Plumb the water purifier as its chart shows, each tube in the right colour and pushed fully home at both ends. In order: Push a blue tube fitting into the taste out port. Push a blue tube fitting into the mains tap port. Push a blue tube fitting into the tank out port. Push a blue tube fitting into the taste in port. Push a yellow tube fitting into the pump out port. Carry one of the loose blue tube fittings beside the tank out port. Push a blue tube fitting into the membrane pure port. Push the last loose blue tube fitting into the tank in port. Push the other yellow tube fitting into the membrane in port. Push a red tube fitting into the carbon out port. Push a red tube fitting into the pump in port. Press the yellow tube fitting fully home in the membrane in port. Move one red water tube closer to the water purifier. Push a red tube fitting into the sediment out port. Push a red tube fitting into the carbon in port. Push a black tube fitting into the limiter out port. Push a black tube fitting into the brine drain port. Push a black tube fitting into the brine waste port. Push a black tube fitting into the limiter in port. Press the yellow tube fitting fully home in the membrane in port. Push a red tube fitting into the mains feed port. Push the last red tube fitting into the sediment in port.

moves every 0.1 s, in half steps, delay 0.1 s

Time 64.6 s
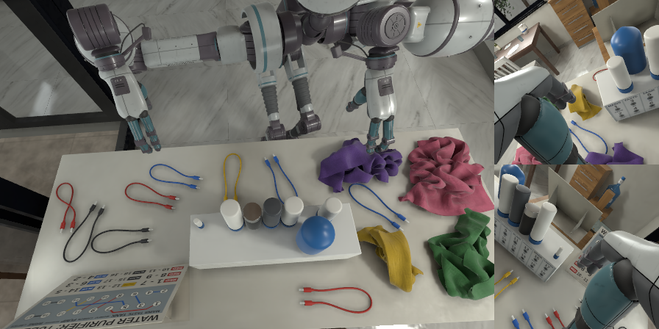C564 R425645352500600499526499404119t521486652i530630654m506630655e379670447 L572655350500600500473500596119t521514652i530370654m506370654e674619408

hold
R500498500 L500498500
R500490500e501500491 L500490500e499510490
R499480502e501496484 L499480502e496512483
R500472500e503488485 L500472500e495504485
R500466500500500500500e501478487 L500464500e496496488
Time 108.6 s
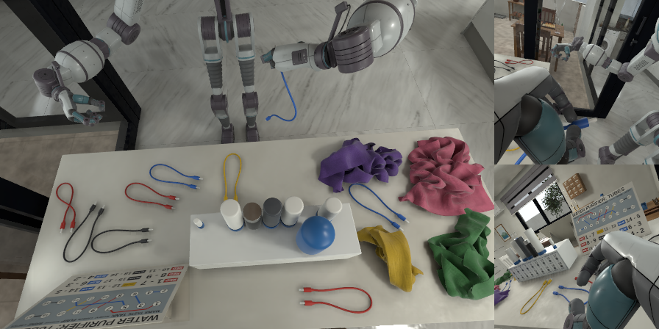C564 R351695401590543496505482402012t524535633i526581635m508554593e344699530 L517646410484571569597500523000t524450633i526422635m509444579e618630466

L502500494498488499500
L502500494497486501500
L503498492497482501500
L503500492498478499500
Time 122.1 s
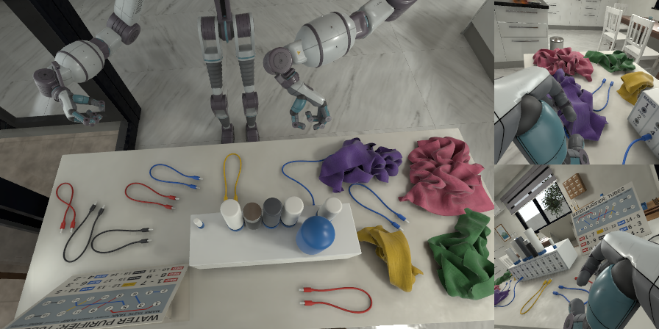C564 R351695401590543496505482402012t524535633i526581635m508554593e344698530 L544694376498579439400500503012t524464633i526419635m509445592e614636463

L494504501
L492506505503504502500
L490508505507506504500e502512508
L487510506507506507500e501516510
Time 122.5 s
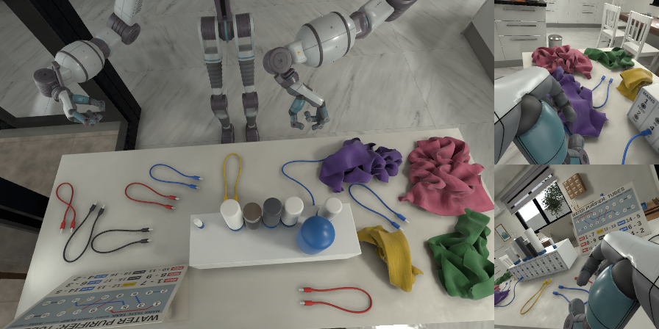C564 R351695401590543496505482402012t524535633i526581635m508554593e344698530 L542695376495581441400498506012t524464633i526419635m509445592e614637464

L484512506507508507500e501516510
L481510507507510507500e500514512
L478514508510510506500e501518513
L475514510509512508500e500520514
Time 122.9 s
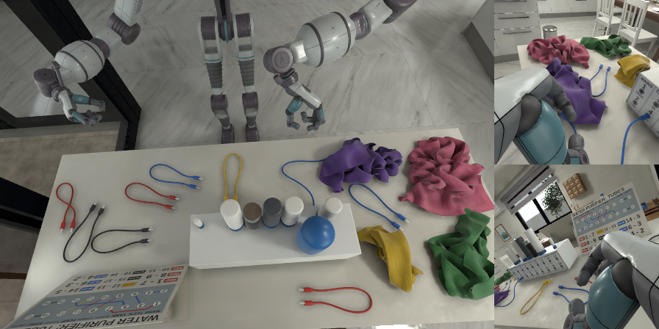C564 R351695401590543496505482402012t524535633i526581635m508554593e344699530 L538697378488583446401493511012t524464633i526419635m509445592e614639466

L474516512511514509500e503522518
L472514513511516512500e503522521
L472512513511516512500e502524523
L471512515511518512500e501526524
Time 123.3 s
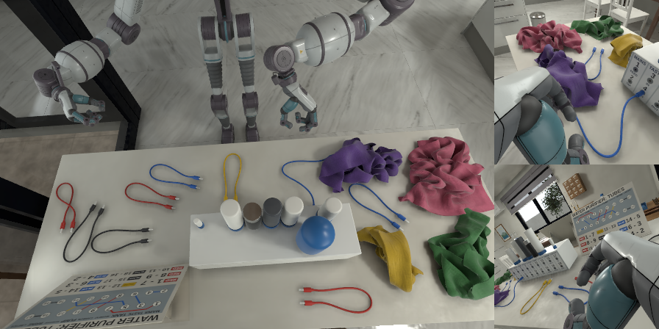C564 R351695401590543496505483402012t524535633i526581635m508554593e344699530 L532701381477586455403484520012t524464633i526419635m509445592e614644469

L471510515509518513500e502524527
L470510517510520514500e502526530
L470508517509520515500e503526533
L471506519508520517500e502528534
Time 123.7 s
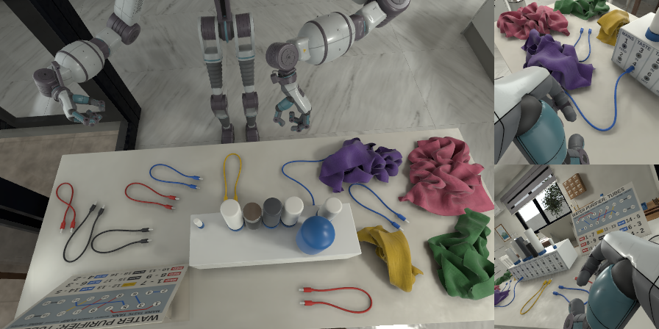C564 R351695401590543496505482402012t524535633i526581635m508554593e344699530 L525703384463587466409474532012t524464633i526419635m509445592e614649474

L471502519506522516500e503528535
L474498519505522515500e504526538
L476494518504522517500e503524543
L478492519501522517500e504524545
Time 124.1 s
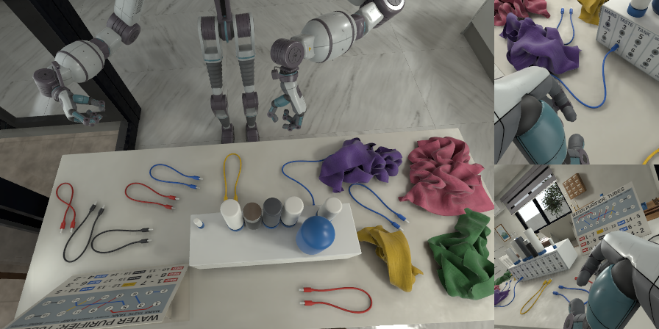C564 R351695401590543496505482402012t524535633i526581635m508554593e344698530 L517703389447582479420460545012t524464633i526419635m509445593e615657484

L480492520501524517500e504524545
L483488520498522518500e505522548
L488482519496522517500e504520550
L493480519495522516500e504520553
